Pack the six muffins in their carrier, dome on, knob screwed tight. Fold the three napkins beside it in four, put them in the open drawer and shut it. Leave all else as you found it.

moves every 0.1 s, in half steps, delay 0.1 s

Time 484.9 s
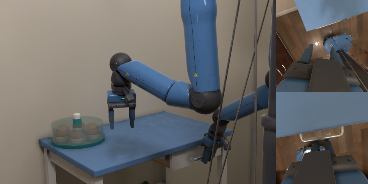C512 R574675678478593529579500561021e629573612 L486610598498598517599499517060e550573544

R533484455497500497540
R536476456497502497540
R531466462495502497540
R523458469493500495540
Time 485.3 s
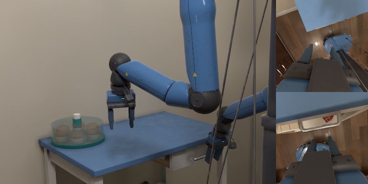C512 R580670670480594527580499561057e637573602 L486610598498598517599499517060e550573544

R517452477493500495500
R515450481493500495500
R515448481493500495500
R516448478493500495500
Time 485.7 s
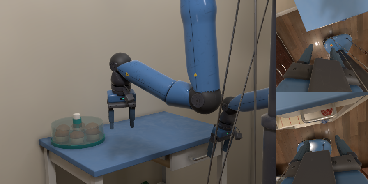C512 R585659665483596522579500561090e643571596 L486610598498598517599499517060e550573544

R516448478492500494500
R515452481493500495500
R511458485496500495500
R509468489496500495500
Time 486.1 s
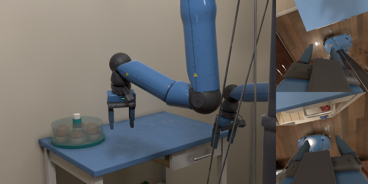C512 R588648660487598517580500561090e646570592 L486610598498598517599499517060e550573544

R506478492
R503490495499500498500
R502496499
hold
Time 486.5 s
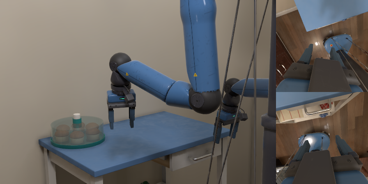C512 R589644659489598516579499561090e647569591 L486610598498598517599499517060e550573544

hold
hold
hold
hold
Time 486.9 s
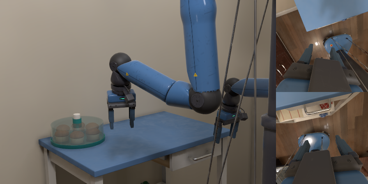C512 R589644659489598516579499561090e647569591 L486610598498598517599499517060e550573544

hold
hold
hold
hold
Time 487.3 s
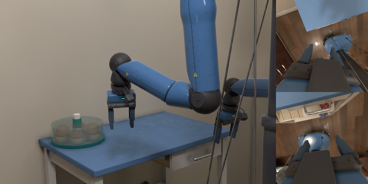C512 R589644659489598516579499561090e647569591 L486610598498598517599499517060e550573544

done
